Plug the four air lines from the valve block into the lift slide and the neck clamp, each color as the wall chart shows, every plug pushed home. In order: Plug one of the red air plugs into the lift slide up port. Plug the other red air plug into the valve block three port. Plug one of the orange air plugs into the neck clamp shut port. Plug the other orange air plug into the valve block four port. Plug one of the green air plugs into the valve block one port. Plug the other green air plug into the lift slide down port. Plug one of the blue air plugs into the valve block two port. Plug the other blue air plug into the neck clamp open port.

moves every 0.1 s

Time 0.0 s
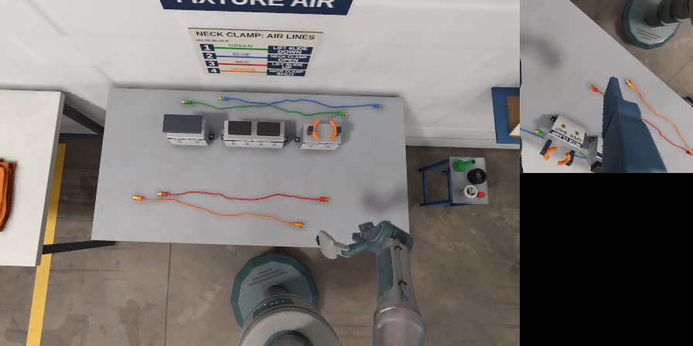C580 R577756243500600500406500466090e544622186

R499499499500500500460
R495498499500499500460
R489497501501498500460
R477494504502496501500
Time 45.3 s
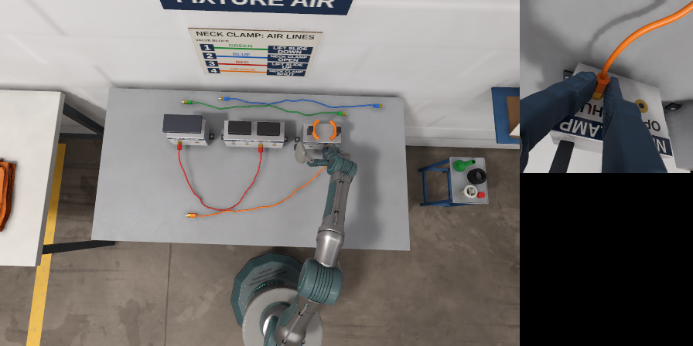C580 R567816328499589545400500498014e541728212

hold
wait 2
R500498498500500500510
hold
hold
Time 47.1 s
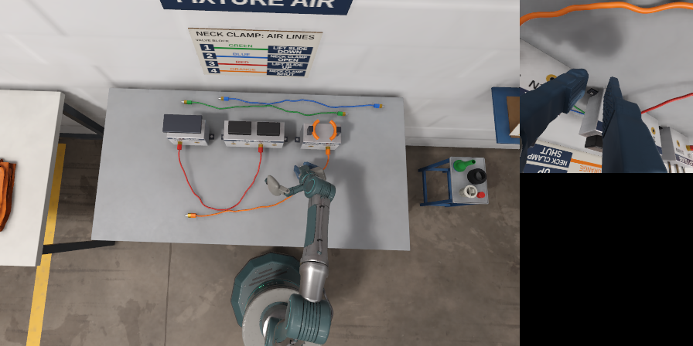C580 R534806306483588544408502460024e530714192

R448499474500483500500
R449499474500483501500
R449499474500483501500
R449499475500483501500
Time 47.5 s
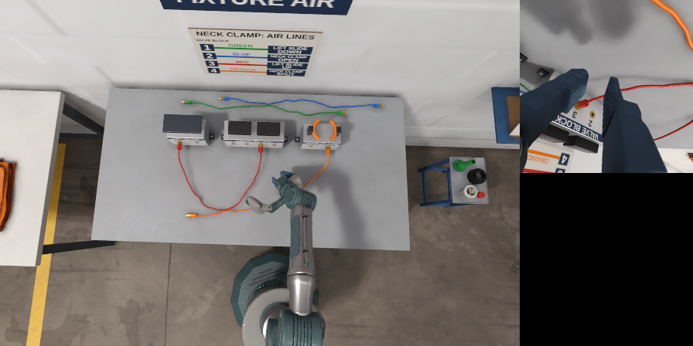C580 R512806295473588539421502439024e525711184

R448499474500482500500
R448499474500482500500
R449499474500483501500
R449499474500483501500
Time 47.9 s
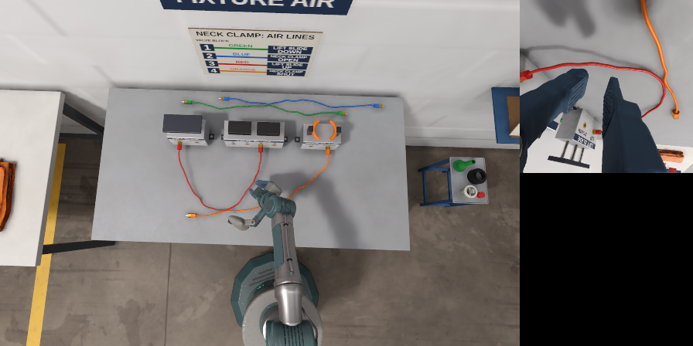C580 R490807284464588531439503421024e520709179

R449499473500482501500
R449500474500482501500
R450501474500483501500
R450501474500483501500
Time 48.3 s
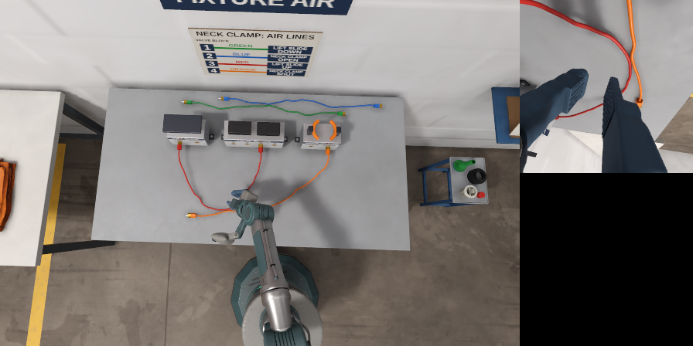C580 R469807273457588521461504408024e516709176

R450501473500483501500
R450502474500483501500
R450505475500483501500
R453507477500483501500
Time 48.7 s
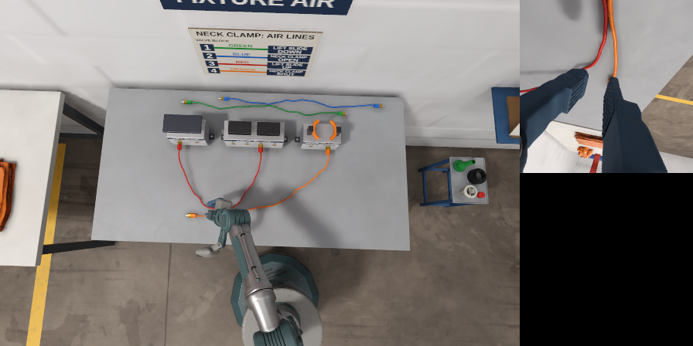C580 R447809262453588511485504401024e512709176

R461511482500485501500
R471513488500489501500
R482513495500493501500
R491509498500495501500
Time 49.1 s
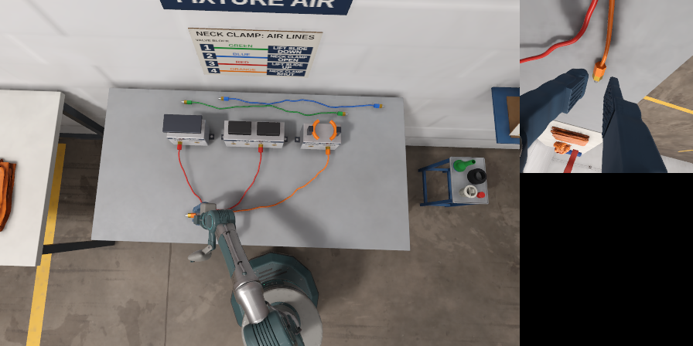C580 R436815258452588504500504400024e506711181

R497504499
hold
hold
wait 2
R501499500
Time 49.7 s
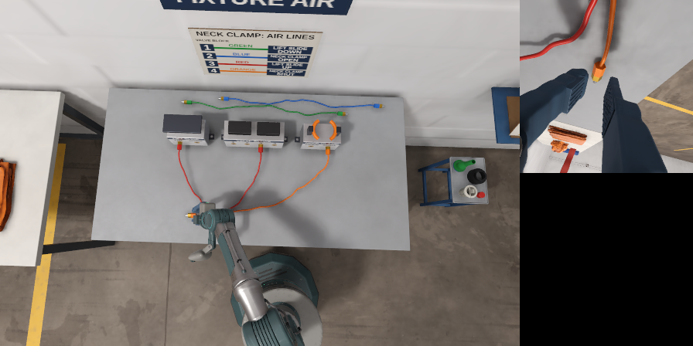C580 R436815258451587503502504400024e505712182

R502499500
hold
hold
hold
R498503499500500500504
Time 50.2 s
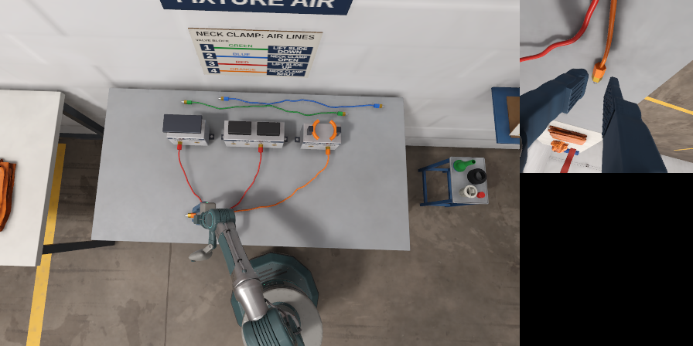C580 R436816258451587503502504400024e506712182

R495508500
R492513501500501501500
R490515502
R491515501
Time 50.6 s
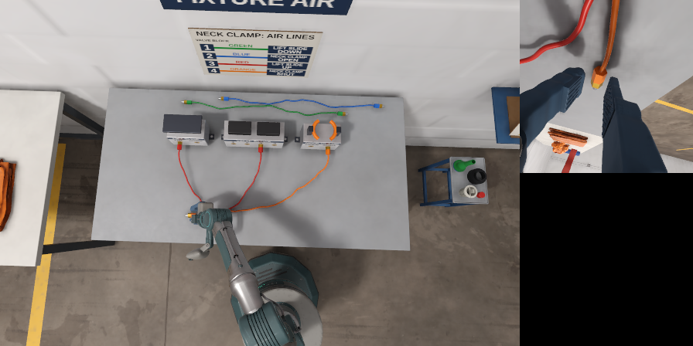C580 R432822259451587503501504400028e503713186

R492513500
R494509499
R497505499
hold
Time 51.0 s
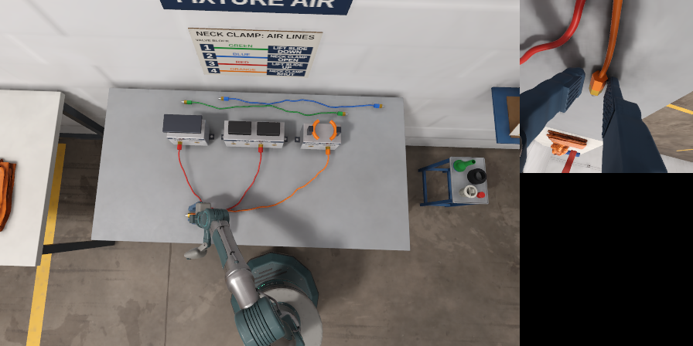C580 R430826259451587503501504400028e501715188

R501499499
hold
hold
R501499500500501500472
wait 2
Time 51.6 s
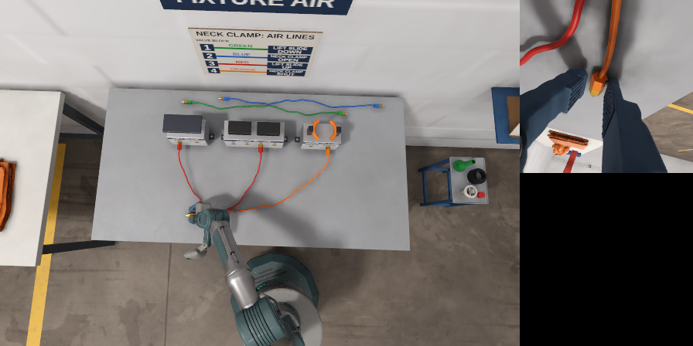C580 R430826259451587504500504400017e501715188

hold
hold
hold
R501495499
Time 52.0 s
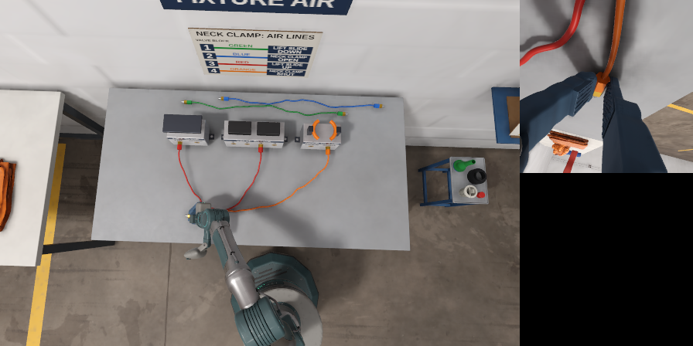C580 R430826259451587504500504400014e501715188

R503489499
R508480501500502500500
R515472505500508500500
R522471510500513500500
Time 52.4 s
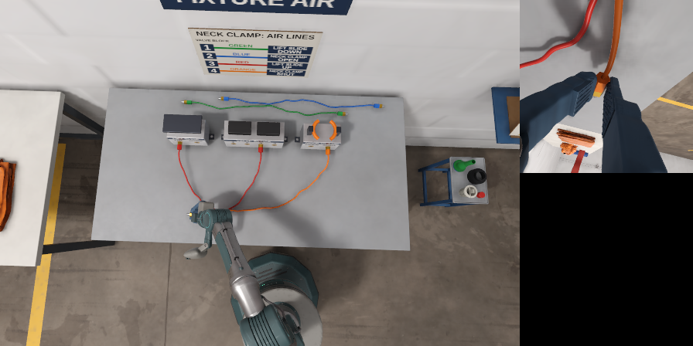C580 R433819260451587506495504400014e504713184

R529475515500516500500
R533482521500518500500
R534486523500519500500
R534490523500519499500
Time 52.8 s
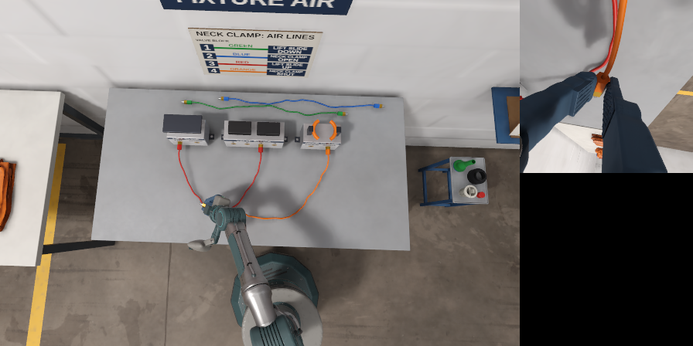C580 R448810270454587520466503406014e510710179

R535492523500519499500
R535494523500519500500
R536496524500518500500
R536497523500518500500
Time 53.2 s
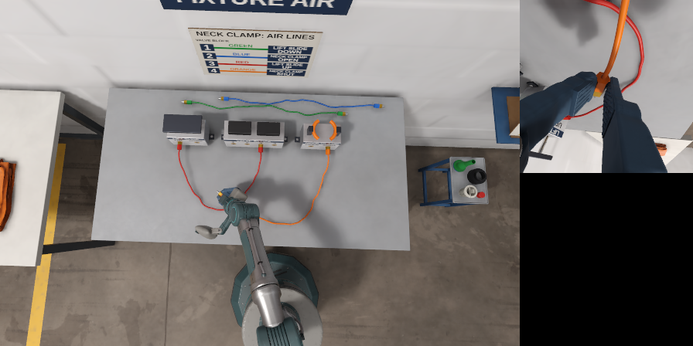C580 R464808280461587530441502419014e513709179

R536498523500519500500
R536498523500519499500
R536499523500519499500
R535500523500519500500
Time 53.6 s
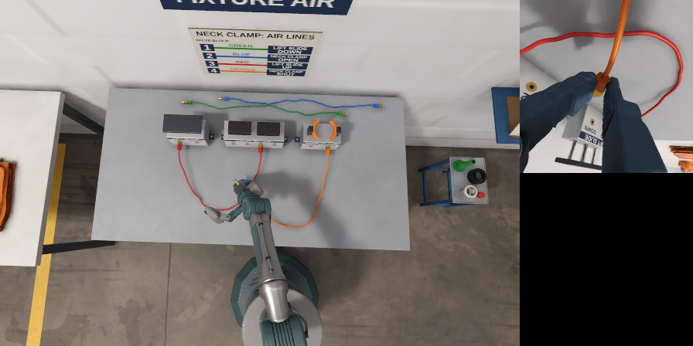C580 R479808291471587539421501439014e515710181

R536501523500519500500
R536501523500519500500
R536502522500519500500
R536502522501519499500
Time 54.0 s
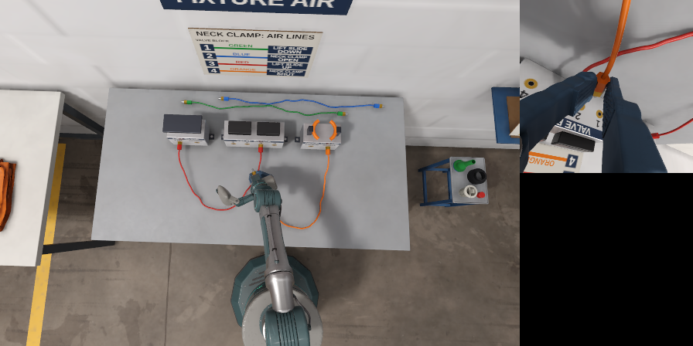C580 R493809300481587545408500460014e517712186

R536504522501519499500
R534506523500518500500
R531507525500518500500
R525508526501516500500
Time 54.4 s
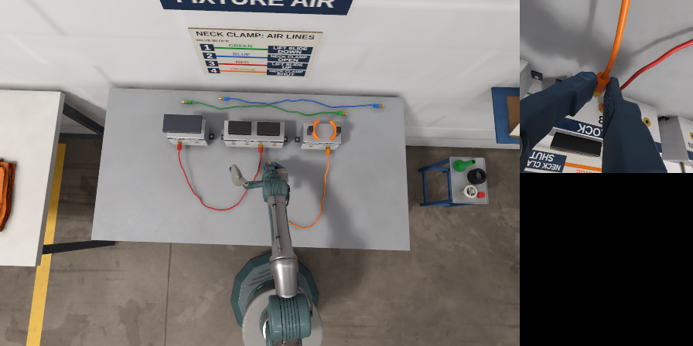C580 R509812313495587548400500490014e519715193

R516509525501512499500
R509508521501507499500
R503505515
R500502508
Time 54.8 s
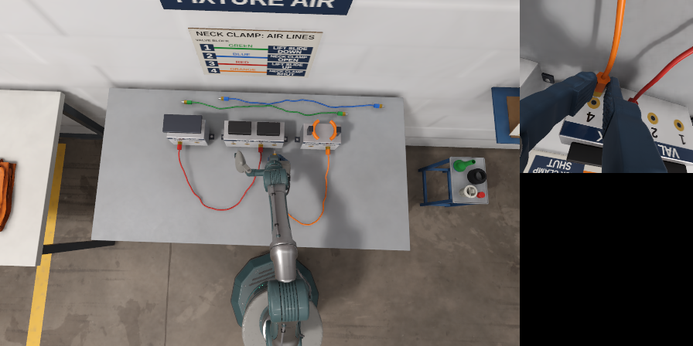C580 R512815321500587549400500499014e518719202

R499500502500500500500
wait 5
R499498499
hold
hold
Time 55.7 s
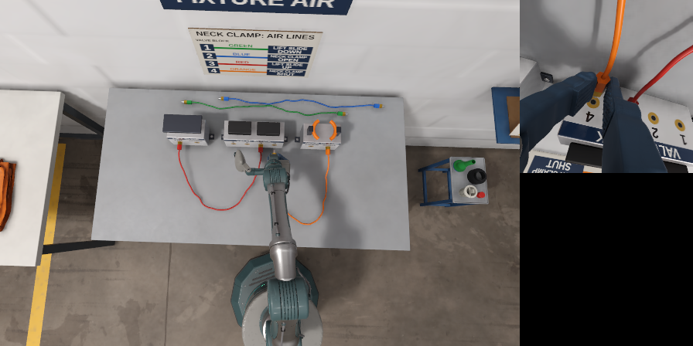C580 R512816322500587549400500499014e518720203

hold
R499498503501501500500
R499498507501502500500
R499499509501501500500
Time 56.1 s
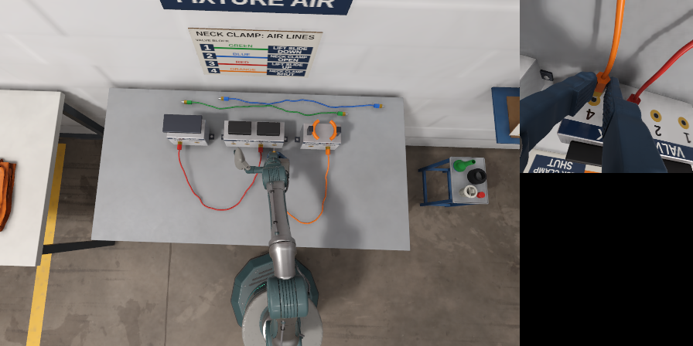C580 R512815324500587550400500501014e518720204

R500499509
R501498508
R500498506
R500499506
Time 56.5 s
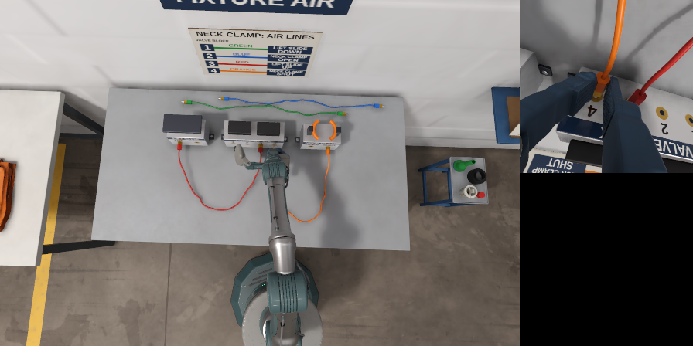C580 R512816327500587550400500501014e518722207

R500499507
R500498509
R500499511
R500499511
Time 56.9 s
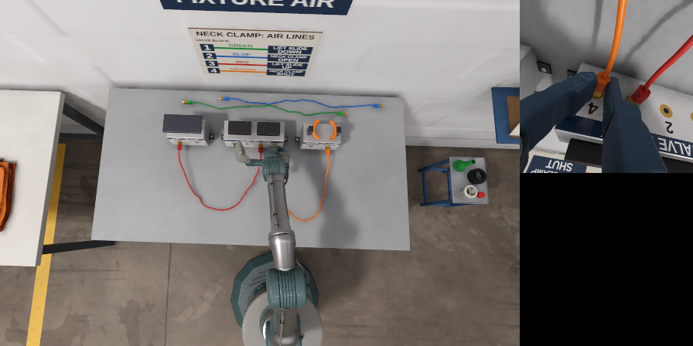C580 R512816330501587549400500501014e518724210

R500499510
R500498508
hold
R500498504
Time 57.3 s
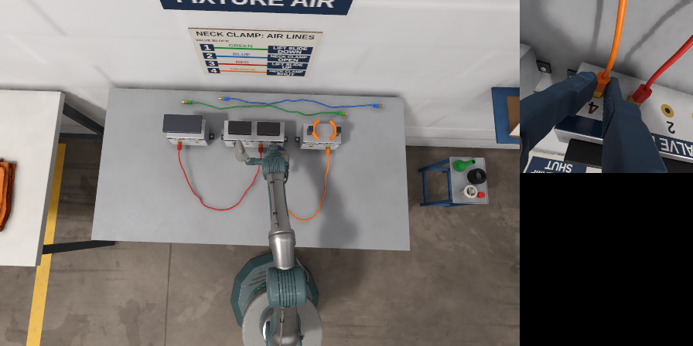C580 R512816330501588548400500501014e518725211

R500498500
R500498498
R500498497
R500498496
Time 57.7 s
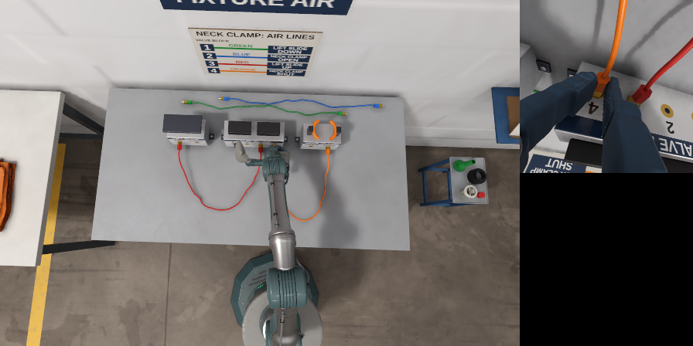C580 R512816330500587550400500500014e518724209

hold
hold
R500498498
R500498498500500500500
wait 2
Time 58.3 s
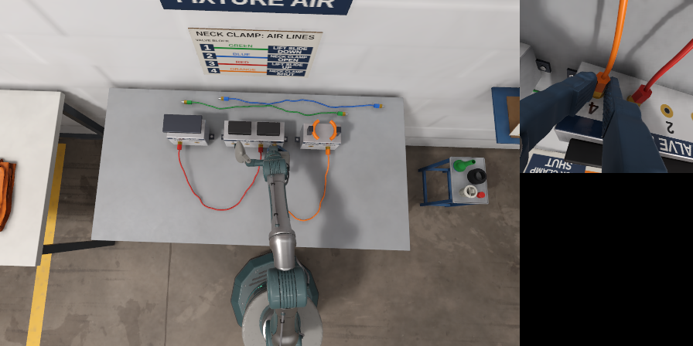C580 R512816330500586550400500500014e518724209

R500498499
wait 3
R500498499500500500510
hold
hold
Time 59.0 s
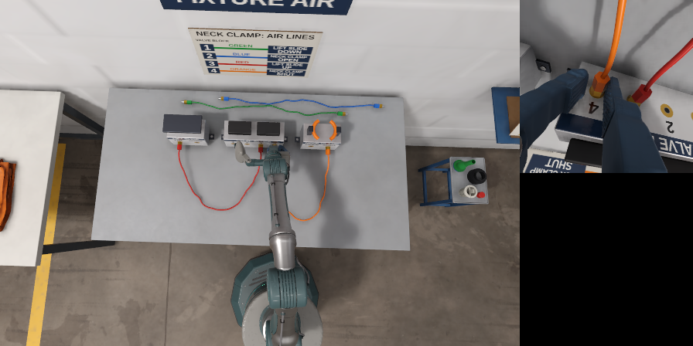C580 R512816330500587550400500500024e518724209

hold
R499498498
R499493494500501500500
R499486490500500500500
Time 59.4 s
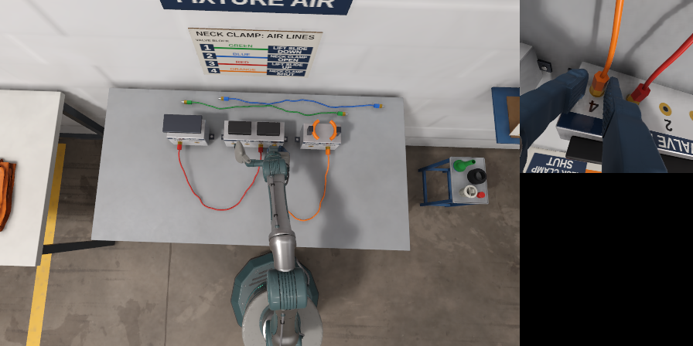C580 R512814329500587550400500501024e518723208

R502477486500495499500
R506472485500490499500
R510473487500486499500
R512477490500484499500
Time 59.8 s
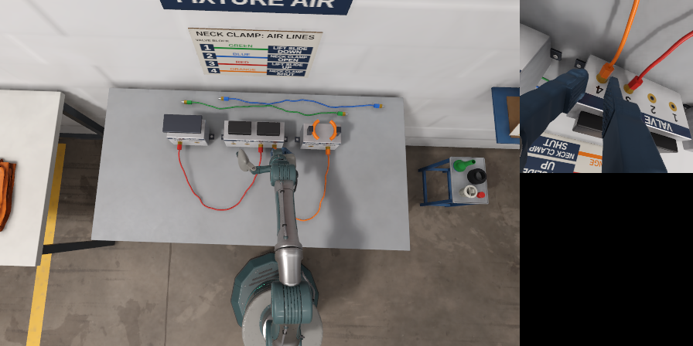C580 R514804324495586550401501487024e521719201

R514479491500483498500
R516479492500482498500
R516479492501482499500
R517480493501482499500
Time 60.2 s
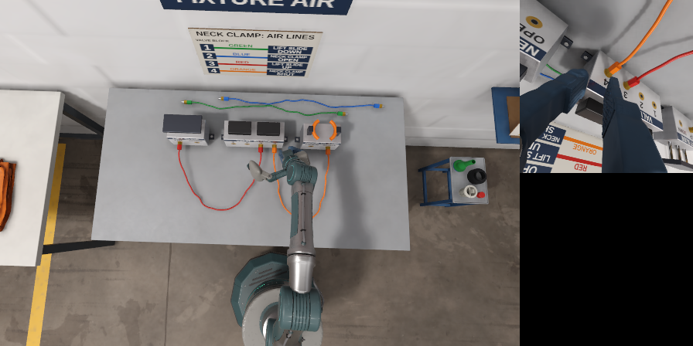C580 R522795321482586547409504459024e525717197

R517480493501482498500
R518480493500483498500
R518480492500483499500
R518481492501483499500
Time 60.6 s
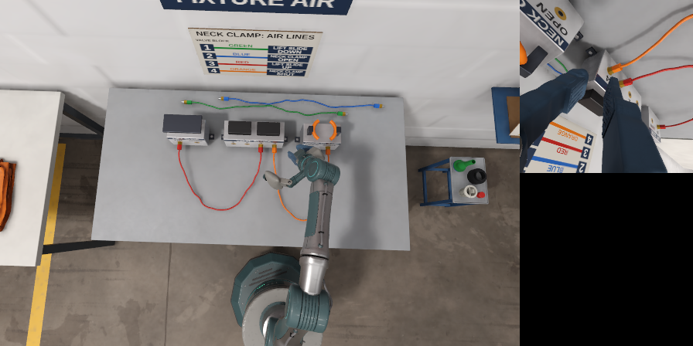C580 R530787318472586542423506436024e530717197

R517481493501483499500
R517481493501483498500
R518481492501482498500
R518480492501482499500
